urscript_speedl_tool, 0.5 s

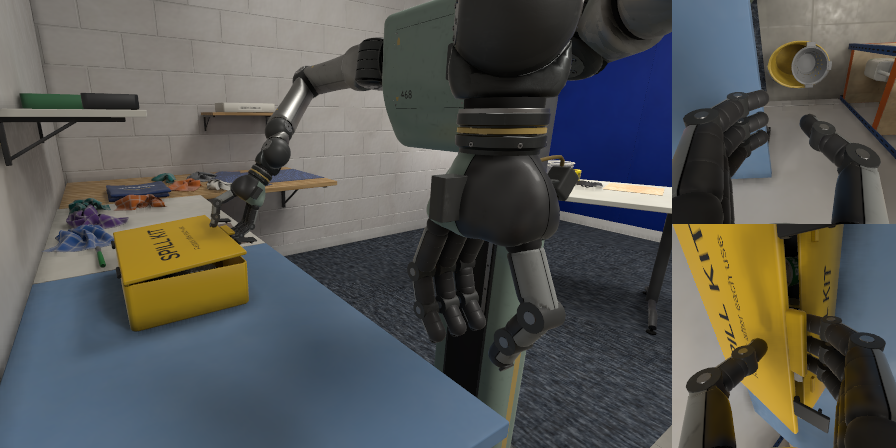R -284 277 926, -55 77 -33, 66 64 39, 33, tips 0 -26 145, 23 24 147, 0 24 147, -23 24 147. L 118 170 276, 1 100 0, 43 -1 -90, 31, tips 0 25 145, 23 -23 147, 0 -23 147, -23 -23 146. Base. Camera 412, 0 28 96, 100 -1 0

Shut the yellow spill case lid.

speedl(in_tool([-0.001, 0.017, 0.019, 0.01, -0.01, 0.01]), a=5) # right
rq_move(190) # right
set_thumb([0.000, 0.000, 0.000]) # right
set_index([0.000, 0.000, 0.000]) # right
set_middle([0.000, 0.000, 0.000]) # right
set_ring([0.000, 0.000, 0.000]) # right
speedl(in_tool([0.000, 0.000, 0.000, 0.00, 0.00, 0.00]), a=5) # left
rq_move(192) # left
set_thumb([0.000, 0.000, 0.000]) # left
set_index([0.000, 0.000, 0.000]) # left
set_middle([0.000, 0.000, 0.000]) # left
set_ring([0.000, 0.000, 0.000]) # left
set_base([0.000, 0.000, 0.000])
